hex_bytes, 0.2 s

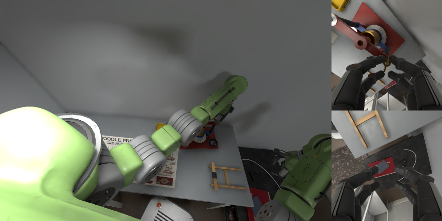R 541 659 176, 0 100 0, 48 0 88, 31, tips 18 -24 147, 18 23 147, -18 23 147, -18 -23 146. L 300 609 443, 0 100 0, 78 0 62, 6, tips 19 12 146, 18 -11 145, -18 -12 147, -18 10 146. Base. Head 28 50. Camera 848, 0 77 64, 100 0 0

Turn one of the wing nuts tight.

800800800800800800C178008008008008008008008008008008008008008008007EC7EE333F0B800800800800800800800800800800800800800800800800800
